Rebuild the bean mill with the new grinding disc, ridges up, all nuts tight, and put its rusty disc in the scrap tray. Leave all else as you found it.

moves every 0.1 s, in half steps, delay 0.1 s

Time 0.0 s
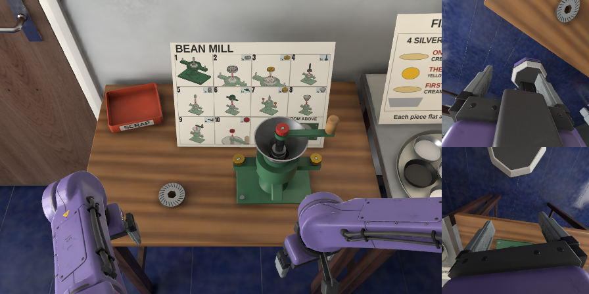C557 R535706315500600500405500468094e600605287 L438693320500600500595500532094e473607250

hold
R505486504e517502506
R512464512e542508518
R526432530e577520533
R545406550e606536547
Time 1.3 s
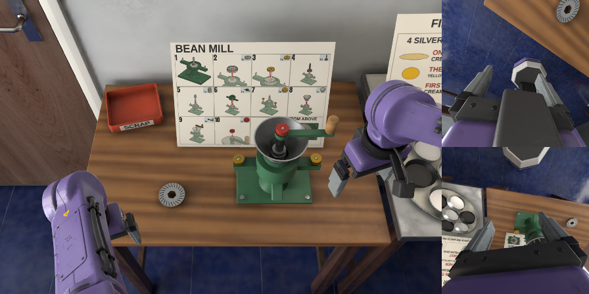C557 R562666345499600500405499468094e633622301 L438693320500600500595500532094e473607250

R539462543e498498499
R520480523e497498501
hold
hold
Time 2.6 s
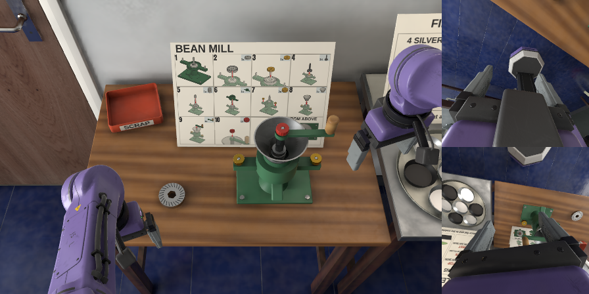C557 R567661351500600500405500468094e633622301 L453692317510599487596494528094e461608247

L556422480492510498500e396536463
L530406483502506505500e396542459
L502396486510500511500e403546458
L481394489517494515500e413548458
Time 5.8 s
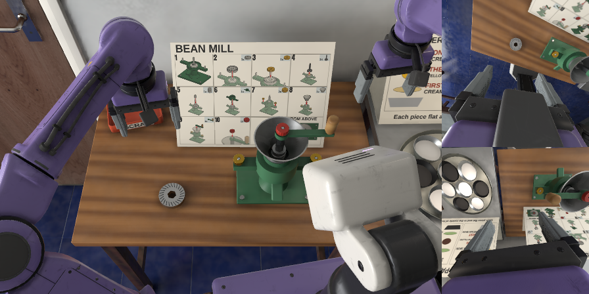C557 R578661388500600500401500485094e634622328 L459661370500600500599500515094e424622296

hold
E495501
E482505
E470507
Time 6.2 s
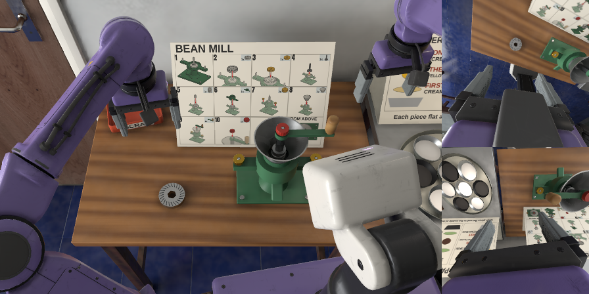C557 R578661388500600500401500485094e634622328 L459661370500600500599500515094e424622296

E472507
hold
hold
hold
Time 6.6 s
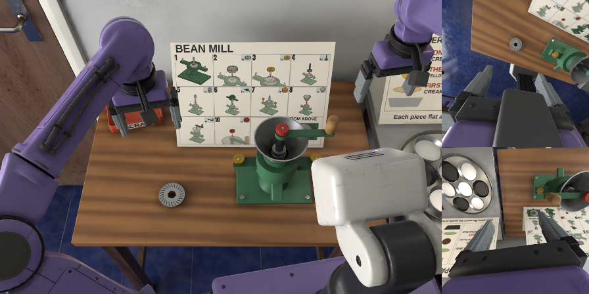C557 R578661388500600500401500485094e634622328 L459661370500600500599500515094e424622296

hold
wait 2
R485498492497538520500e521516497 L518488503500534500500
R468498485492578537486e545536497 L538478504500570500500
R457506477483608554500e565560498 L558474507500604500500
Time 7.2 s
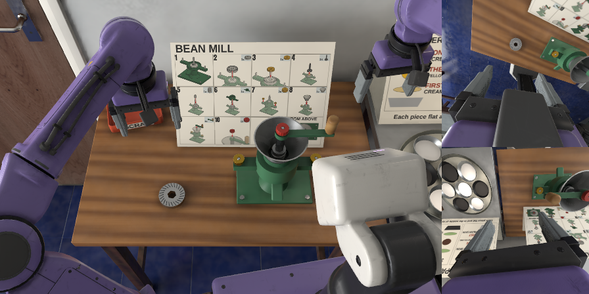C557 R576661388495600500400495495094e637624328 L460660370500600500600500506094e425623297

R455516477475616559500e574572493 L568478507500622500460
R455526477464616561500e575584490 L571488509500630500460
R453532476454614562500e571588485 L571496509500632500462
R453536478442610562500e564586480 L569504509500632500500
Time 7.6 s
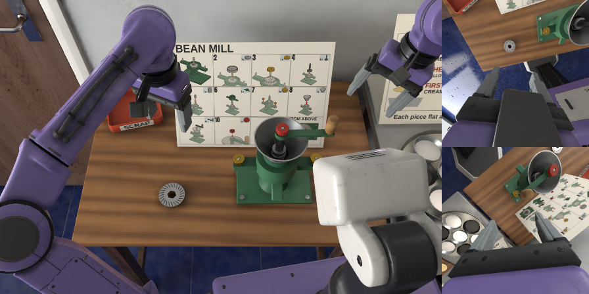C557 R569664384461592500426469560080e649637326 L472657372500600500580500440044e427625306

R454536481434604560500e557582475 L571506509500632500500
R456534485428592557500 L571510509500632500500
R459528489431578552500 L571512509500632500500
R470518495452552537500 L571514509500634500500e524538565
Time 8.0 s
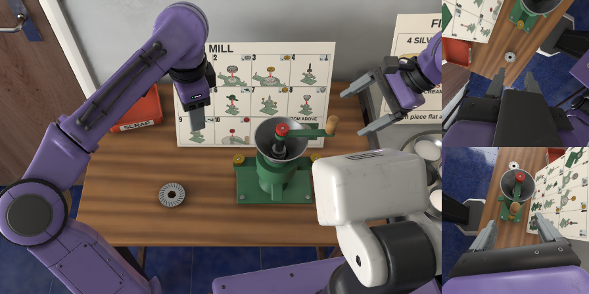C557 R561670381432573500484485598080e657649323 L484658373500600500514500401044e430629316

R484510497475526520500 L571516509500634498500e528544569
L569516511500634498500e533548570
L569518511500632498500e539542561
R500500500 L571520511500632500500e544534554
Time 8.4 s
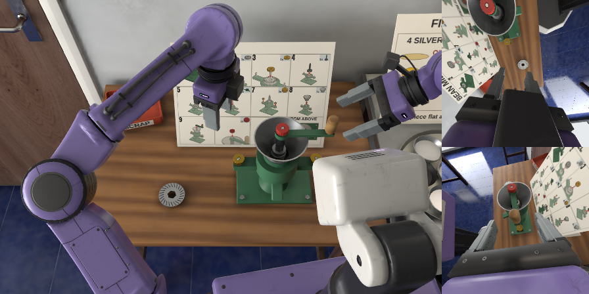C557 R558672380424565501501500600080e659652322 L496660375500600500439500421044e436637327

R500498500500500500500 L571520511500632500500e549524546
L571522511500632500500e550522542
R500500500 L571524511500632498500e549522538
L571526513500632498500e551522534
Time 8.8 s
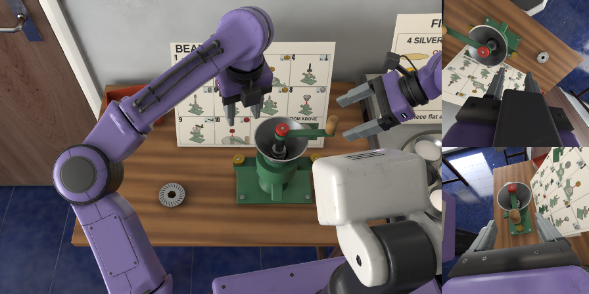C557 R558672380424564501502500600080e659652322 L508664377499600500401499487044e445641335

L569528513500634498500e552520532
L569530513500634498500e556526533
L567534513500630498500e552528530
L559538511500614498500e546534528
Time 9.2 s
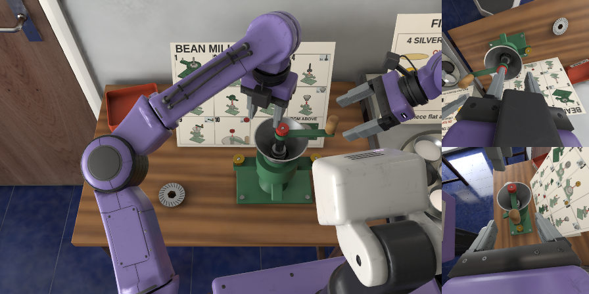C557 R558672380424565501502500600080e659652322 L520669380500600499421500561044e454645341

L545540509502592500500
L528528504502558500500
hold
hold
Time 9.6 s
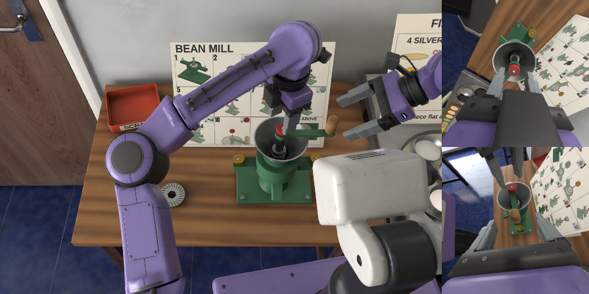C557 R559672380424564501501500600080e659652322 L527675381499600500460500592044e459650344

hold
hold
hold
L500502500
hold
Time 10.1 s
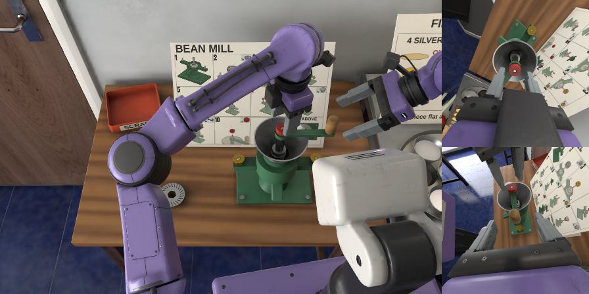C557 R558672380424564501501500600080e659652322 L528675381500600500461500592044e459650344

hold
hold
R488510498500502500470
R476520498 L500502500
R466530499 L500516500
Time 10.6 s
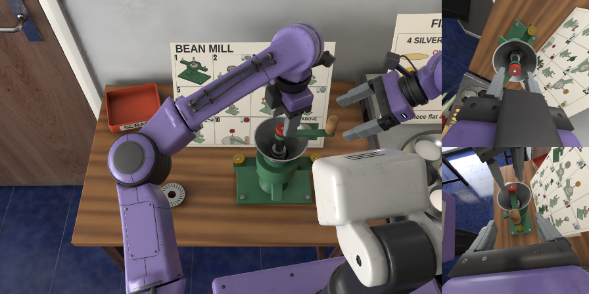C557 R558673380424565501502500600062e659651322 L528675381500600500461500592044e459650344

R464532500 L498532500
R466530499 L498538500
R472524500 L500534500
R482514499 L502522498
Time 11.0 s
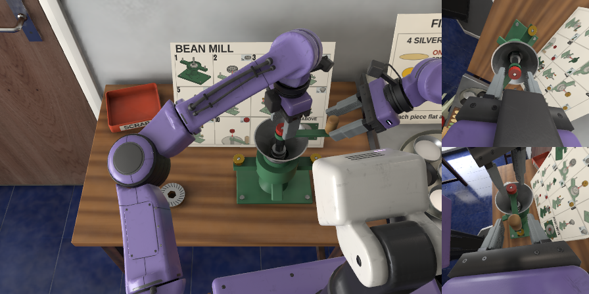C557 R552678380424565501502500600050e657649325 L527680381500600500461500592044e457654345

R492506499500500500460 L500510498500500498460
R498502500500500502460 L500504498500500498460
R500500500500500500471 L500500500500500500473
L500500500
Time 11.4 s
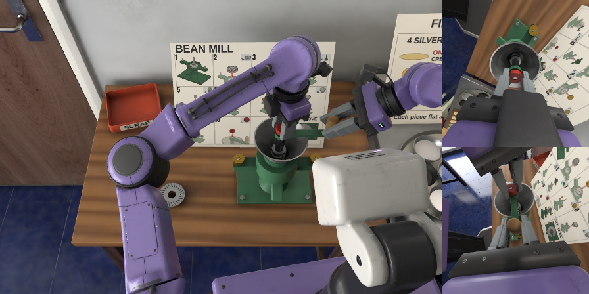C557 R550679380423564502502500600026e656648325 L528682381500600500461500592027e457655345

R500500500500500500500 L500500500498492500500
L498500500498450500500
L500500500498402500500e494462487
L500500500500366500500
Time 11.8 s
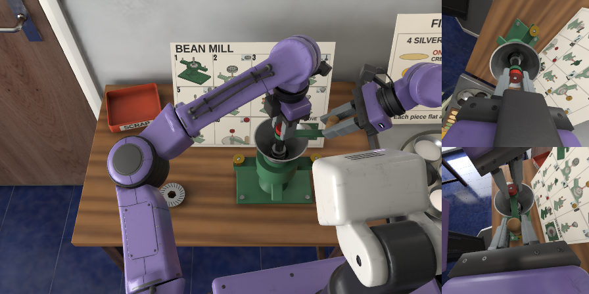C557 R550679380424564502502500600026e656648325 L528682381500600500448500585027e456652344

L500500500500352500500e496442477
L500500500500350500500
L500500500498348500500
L500500500498348500500e507438469
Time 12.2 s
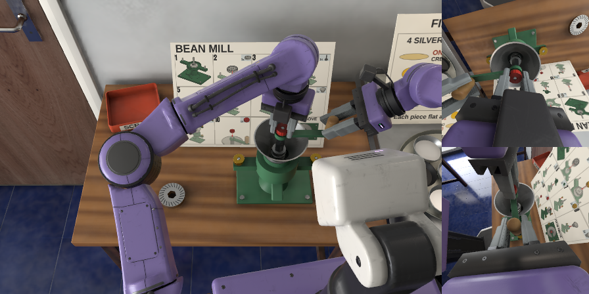C557 R550679380423564502502500600026e656649325 L528682381500600500401500517026e456641340

L500500500500348500500
L500500500500348502500e515444468
L500500500500348502500
L500500500500348502500
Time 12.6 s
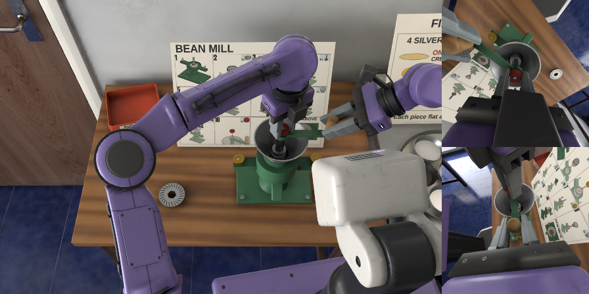C557 R550679380423564502502500600026e656649325 L528682381500600500426500433026e458631334

L500500500500348500500e528444462
L500500500500348500500
L500500500500348500500
L500500500498348500500e541454460
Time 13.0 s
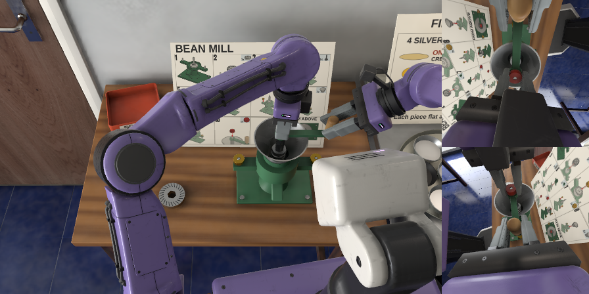C557 R550679380423564502502500600026e656648325 L527682381500600500506500400026e463621327

L500500500498348502500
L500500500498348502500
L500500500500348502500e553466460
L500500500500348500500
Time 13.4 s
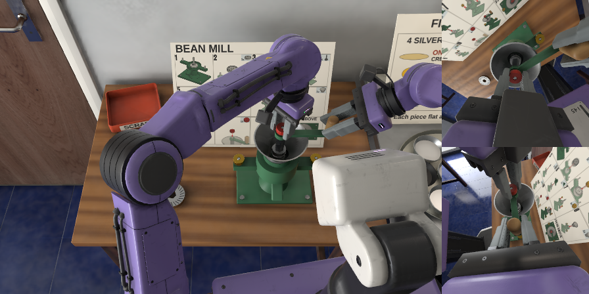C557 R550679380423564502502500600026e656649325 L528682381500600499582499442026e472614320

L500500500500348500500
L500500500500348500500
L500500502500348502500e545488471
L500500502500348502500e525494484
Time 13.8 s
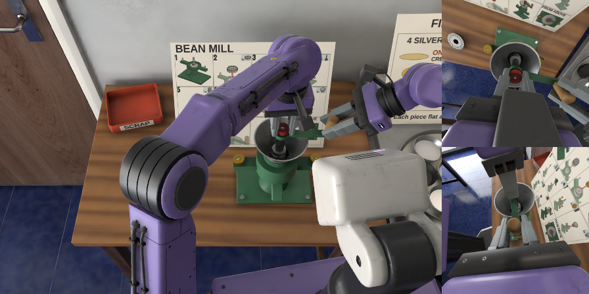C557 R550679380423564502502500600026e656648325 L528682380501600499596500528026e481610313

L498500502500356502500e507500497
L498500502500398500500
L498500500500446500500
hold
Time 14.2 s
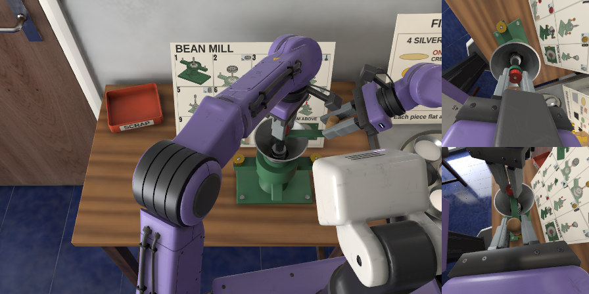C557 R550679380423564502502500600026e656649325 L528682381501600499551500586026e482610312

hold
hold
L498500500500550502510e477506517
L498500500502600502508
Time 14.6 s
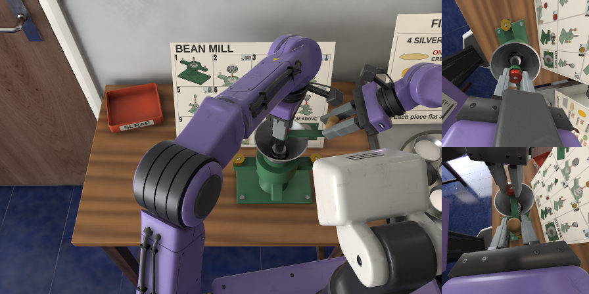C557 R550679380423564502502500600026e656649325 L528682381501600500548500587026e481610312

L498500502500638502500
L498500502500648500500e441528543
L500500500500652500500
L500500500500652500500
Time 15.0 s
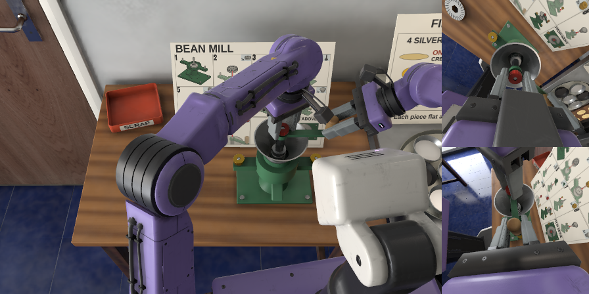C557 R550679380423564502502500600026e656649325 L527682381500600500596500529034e472614319

L500500500500652500500e450540545
L500500500500652500500
L500500500498652500500e456550546
L500500500498652500500
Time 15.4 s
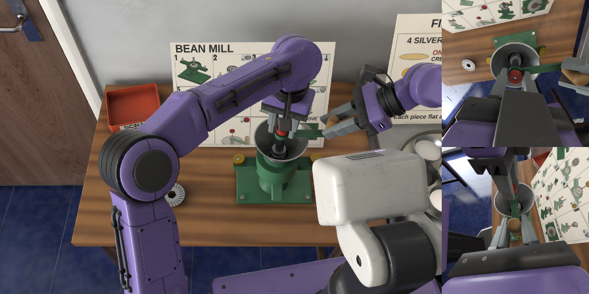C557 R550679380423564502502500600026e656649325 L528682381500600500582500443034e464621327

L500500500500650500500e467554543
L500500500500650500500
L498500500500652500500e474558538
L500500500500652500500
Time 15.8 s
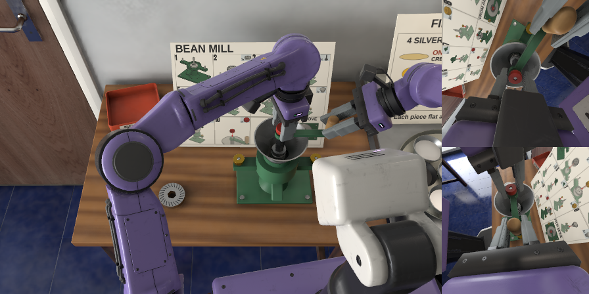C557 R550679380423564502502500600026e656649325 L528681381500600500507500400034e458630334

L500500500500652500500e484562536
L500500500500652500500
L500502500500652500500e493566533
L500500500500652500500
